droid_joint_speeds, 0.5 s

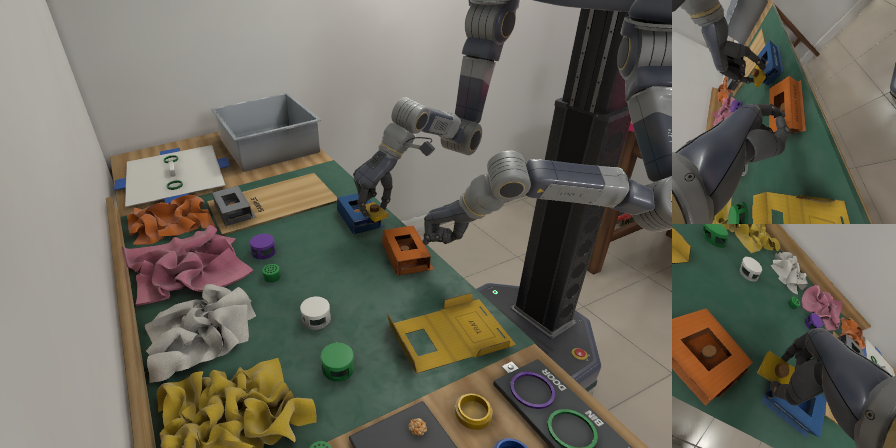R joints -12 20 -5 96 -10 -81 18, 527 -106 899, 0 0 -100, 100 -4 0, 22, tips 15 22 124, 15 72 125, 7 46 63, -10 43 56, -22 42 51. L joints 47 46 -74 89 64 -70 -60, 505 119 892, 25 9 -96, -11 99 7, 0, tips 33 -78 95, 28 -110 121, 5 -40 64, -10 -37 59, -22 -38 54. Torso joints 627. Base. Camera 1084 711 1523, -40 -73 -56, -85 52 -6

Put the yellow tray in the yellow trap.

[-0.36, 0.18, -0.13, -0.24, -0.37, -0.21, 0.79, 0.93, 0.000, 0.000, 0.000, 0.000, 0.000, 0.000, 0.000, 0.000, 0.000, 0.000, 0.000, 0.000, 0.000, 0.000, 0.000, 0.00, 0.00, 0.00, 0.00, 0.00, 0.00, 0.00, 1.00, 0.000, 0.000, 0.000, 0.000, 0.000, 0.000, 0.000, 0.000, 0.000, 0.000, 0.000, 0.000, 0.000, 0.000, 0.000, 0.000, 0.000, 0.000, 0.000]
